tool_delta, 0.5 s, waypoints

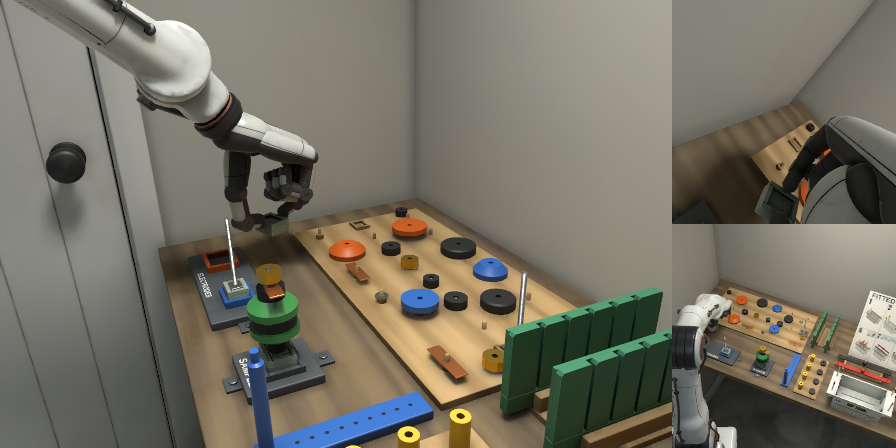R -111 311 775, 1 100 3, 72 -3 70, 15, tips 24 41 155, 25 90 156, 9 64 89, -15 61 79, -31 59 72. Camera 1228, -2 38 93, 100 5 0

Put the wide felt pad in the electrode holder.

R515414502500499545485t501507498i501494498m500500500r500500500l501499500
